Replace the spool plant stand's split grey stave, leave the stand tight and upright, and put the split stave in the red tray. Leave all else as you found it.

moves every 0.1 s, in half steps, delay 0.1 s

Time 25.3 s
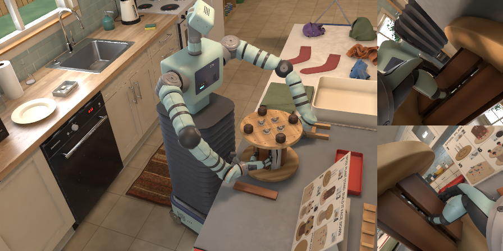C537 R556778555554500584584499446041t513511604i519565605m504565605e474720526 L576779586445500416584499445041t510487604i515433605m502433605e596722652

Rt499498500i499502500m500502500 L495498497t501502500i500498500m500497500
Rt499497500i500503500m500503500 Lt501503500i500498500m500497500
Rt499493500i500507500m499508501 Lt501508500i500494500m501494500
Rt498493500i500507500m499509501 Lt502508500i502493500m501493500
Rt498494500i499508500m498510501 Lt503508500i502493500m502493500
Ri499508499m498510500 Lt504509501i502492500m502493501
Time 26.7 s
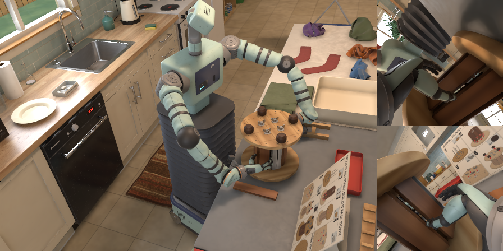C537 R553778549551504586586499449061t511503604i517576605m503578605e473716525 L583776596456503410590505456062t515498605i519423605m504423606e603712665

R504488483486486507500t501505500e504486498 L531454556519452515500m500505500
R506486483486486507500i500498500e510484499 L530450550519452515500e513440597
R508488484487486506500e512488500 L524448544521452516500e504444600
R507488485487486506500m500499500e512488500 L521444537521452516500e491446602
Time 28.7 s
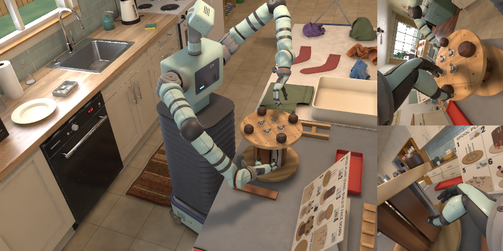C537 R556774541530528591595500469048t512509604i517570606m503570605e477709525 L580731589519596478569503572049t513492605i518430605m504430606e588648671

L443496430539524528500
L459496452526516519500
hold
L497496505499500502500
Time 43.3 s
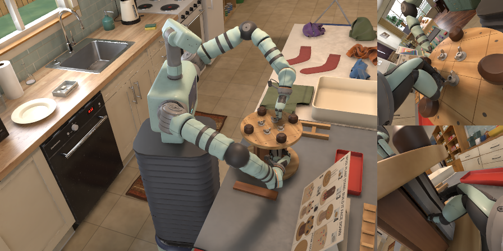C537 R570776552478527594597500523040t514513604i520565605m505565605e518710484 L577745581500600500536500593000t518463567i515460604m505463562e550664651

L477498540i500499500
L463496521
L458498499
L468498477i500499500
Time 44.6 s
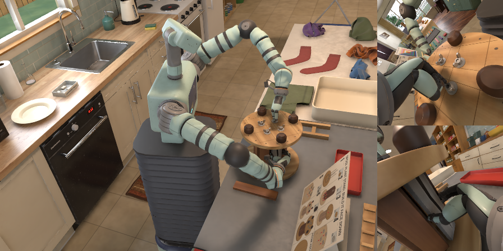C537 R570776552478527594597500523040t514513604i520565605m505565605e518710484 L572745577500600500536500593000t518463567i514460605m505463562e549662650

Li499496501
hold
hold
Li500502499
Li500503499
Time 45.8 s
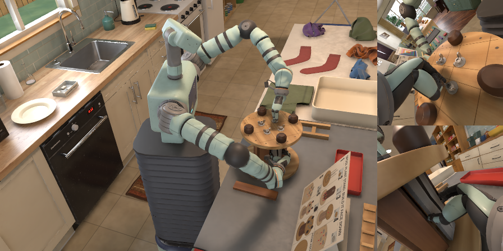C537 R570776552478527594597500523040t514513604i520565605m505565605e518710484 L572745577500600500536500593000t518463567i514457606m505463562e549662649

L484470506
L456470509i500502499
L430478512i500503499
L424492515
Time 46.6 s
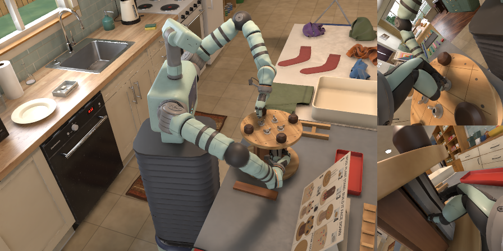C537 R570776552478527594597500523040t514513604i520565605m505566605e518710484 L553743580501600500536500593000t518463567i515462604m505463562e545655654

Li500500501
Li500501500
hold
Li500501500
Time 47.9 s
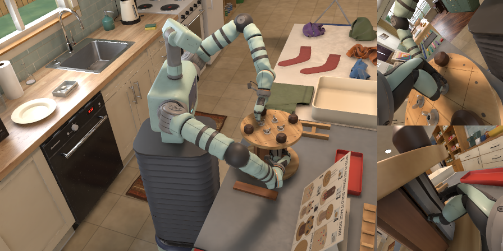C537 R570776552478527594597500523040t514513604i520565605m505565605e518710484 L552745577500600500536500593000t518463567i515463604m505463562e545655651

L507496485
L510498488i499496501
L513498492i499495502
L513498494
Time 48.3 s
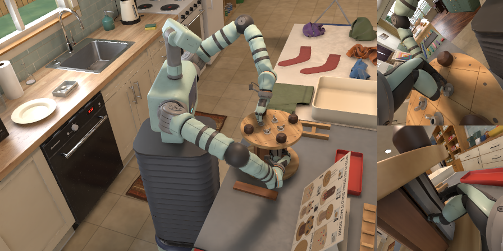C537 R570776552478527594597500523040t514513604i520565605m505566605e518710484 L554745574500600500536500593000t518463567i515462604m505463562e546656648

L517498496i499496501
L519498503i499496501
L519498508i499496501
L513498506i499495501
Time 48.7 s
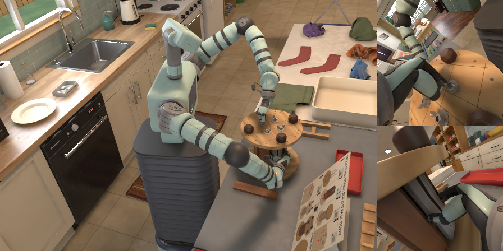C537 R570776552478527594597500523040t514513604i520565605m505566605e518710484 L557745573500600500536500593000t518463567i514460605m505463562e547657648

Li499497501
hold
hold
hold
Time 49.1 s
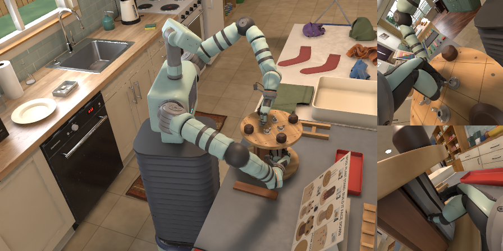C537 R570776552478527594597500523040t514513604i520565605m505565605e518710484 L559745574500600500536500593000t518463567i514456606m505463562e547658648

Li500501500
hold
Li500502499
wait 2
L508498513i500503499
L515498524i500504499
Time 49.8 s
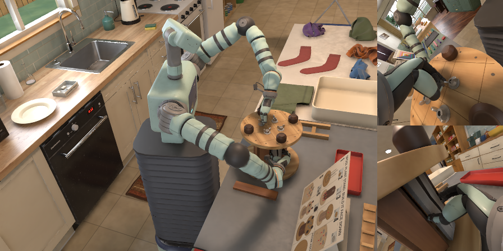C537 R570776552478527594597500523040t514513604i520565605m505566605e518710484 L559745574500600500536500593000t518463567i514456605m505463562e547658649

L506502535
L493504541i501506498
L474502533
L460500517i501505499
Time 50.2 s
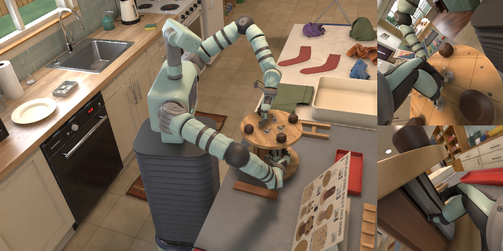C537 R570776552478527594597500523040t514513604i520565605m505565605e518710484 L559746581501600499536500593000t518463567i514457605m505463562e546657655

Rt498539485i497474492m500487497 L459500493i501507498
L467500474
L489498462i500501500
L512498460i499497501
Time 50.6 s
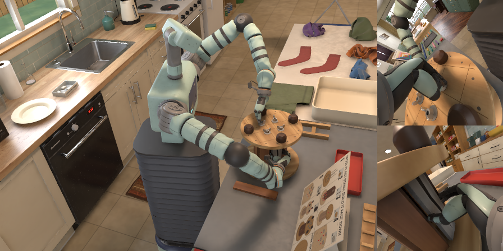C537 R570776553478527594597500523040t514513604i519565605m505566605e518710484 L552746578500600500536500593000t518463567i515466602m505463562e545655650

R498508503 L531498475i499495502
L541498496
L537498519i499496501
L527498536
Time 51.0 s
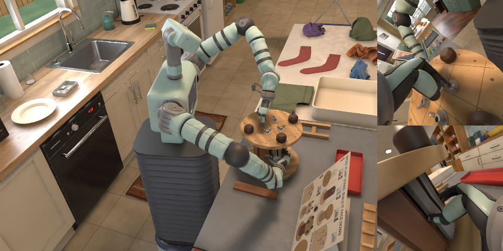C537 R570776552478527594597500523040t514513604i519565605m505566605e518710484 L558746574500600500536500593000t518463567i514460605m505463562e547658649

L505498544
L483498541
L465498525
L456498505
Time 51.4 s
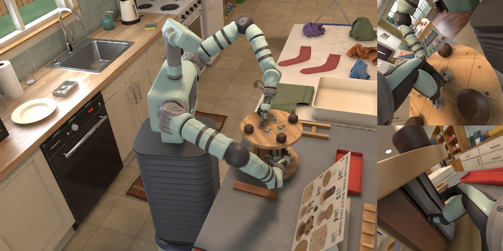C537 R570776552478527594597500523040t514513604i519565605m505565605e518710484 L559745581500600499536500593000t518463567i514460604m505463562e546657654

L464498482i500499500
L480498465i499497501
L502498461i499496502
L523498465i499494502
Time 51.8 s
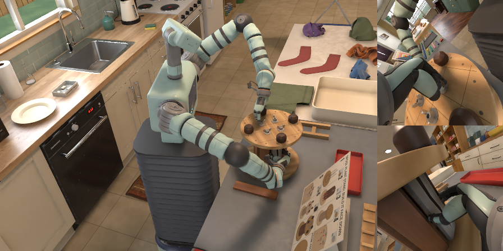C537 R570776553478527594597500523040t514513604i519565605m505566605e518710484 L552745576500600500536500593000t518463568i515463603m505463562e545656649

L536498485i499496501
L542498508i499495502
L534498529i499496501
L516498541i500499500
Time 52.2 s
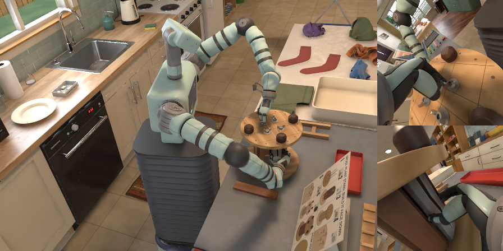C537 R570776552478527594597500523040t514513604i519565605m505566605e518710484 L559745574500600500536500593000t518463567i514457606m505463562e547658650

L492498542i500503499
L474498533
L460498514i501506499
Rt503539486m498486496 L451498495
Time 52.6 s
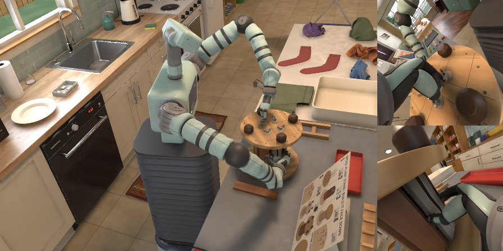C537 R571776553478527594597500523040t514513604i519564605m505565605e518710484 L558745581501600499536500593000t518463567i514456606m505463562e545656655

L465498473i500502499
L488498459
L513498465i500499500
L529498478i499495502
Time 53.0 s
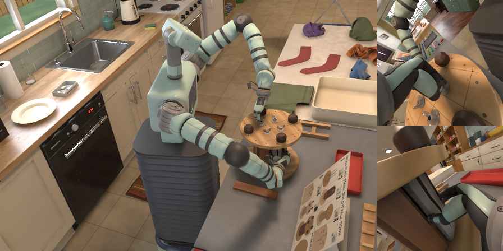C537 R570776553478527594597500523040t515513604i519565605m504565605e518710484 L553745576500600500536500593000t518463567i515464603m505463562e546656649

L524498489
Li499495502
hold
Rt501539486m500486496
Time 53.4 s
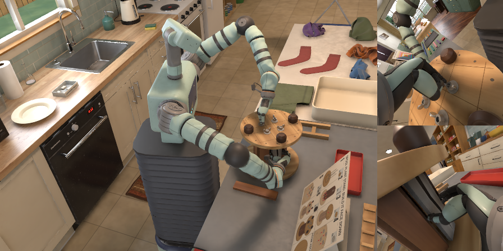C537 R570776553478527594597499523040t515513604i519565605m504565605e518710484 L556745573500600500536500593000t518463567i514459605m505463562e546657648

hold
hold
Li500501500
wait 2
L494488501i500501500
Rt500539486m500486496 L489476498i500501500
L496470481i500501500
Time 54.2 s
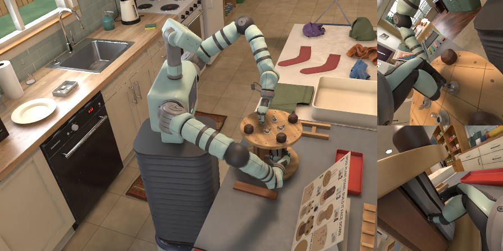C537 R570776553478527594597499523040t515513604i519565605m504565605e518710484 L555743573500600500536500593000t518463567i514459605m505463562e545655648

L506472466
L509492460
L508512465
L505524482
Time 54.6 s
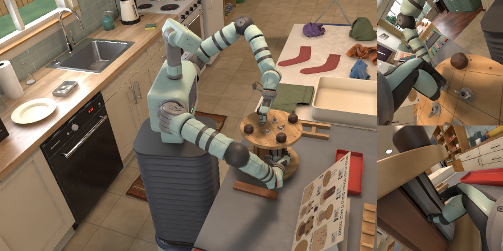C537 R570776553478527594597500523040t515513604i519565605m504565605e518710484 L557741565500600500536500593000t518463567i514460605m505463562e545656641

L502528497
L501516503
hold
Rt499539486 L498498503
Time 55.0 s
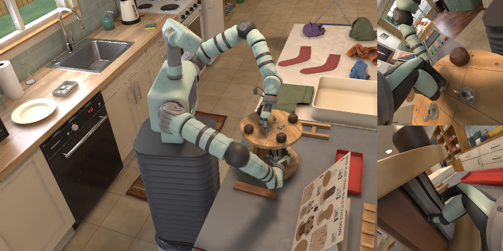C537 R570776553478527594597500523040t515513604i519565605m504565605e518710484 L557745564500600500536500593000t518463567i514460605m505463562e547658640

hold
hold
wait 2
L495498492
L493500486
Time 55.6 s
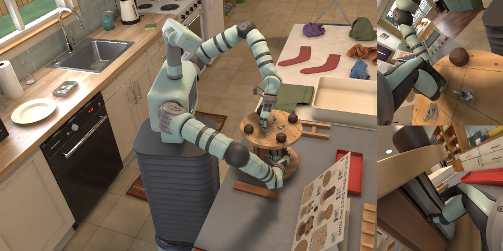C537 R570776553478527594597500523040t515513604i519565605m504565605e518710484 L557745564500600500536500593000t518463567i514460605m505463562e547658639

L495500485
L498498484
L501496484
L505496484
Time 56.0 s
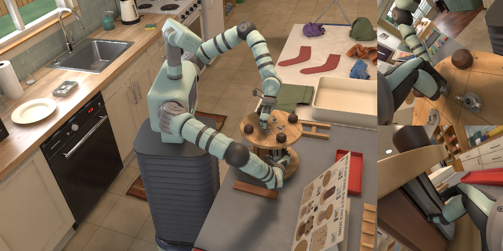C537 R570776553478527594597500523040t514513604i519565605m504565605e518710484 L556745561500600500536500593000t518463567i515463603m505463562e547659637

L509498487i499496501
L512498489i499495502
Rt498539486m500486496 L514498493i499496502
L517498496
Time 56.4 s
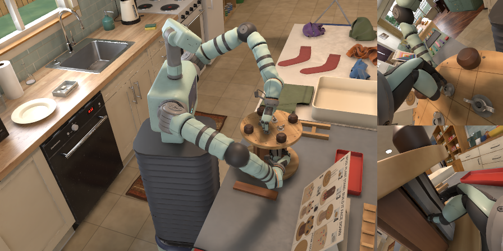C537 R570776553478527594597500523040t514513604i519565605m504565605e518710484 L558745558500600500536500593000t518463567i515462604m505463562e547660634

L519498500i499496501
L518498505
L513498506i499495501
hold
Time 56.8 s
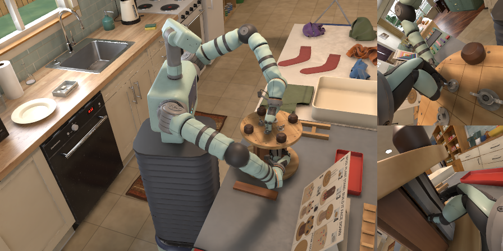C537 R570776553478527594597500523040t514513604i519565605m505565605e518710484 L561745558500600500536500593000t518463567i514459605m505463562e548661634

hold
hold
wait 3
L511498509
L517498521i500498501
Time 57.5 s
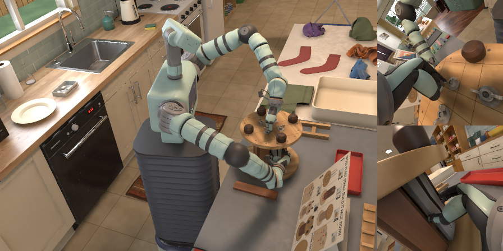C537 R570776553478527594597500523040t514513604i519565605m505565605e518710484 L562745558500600500536500593000t518463567i514458605m505463562e548662635

L512502534
L497504541i500501500
L478504534i500502499
L463502521i500504499
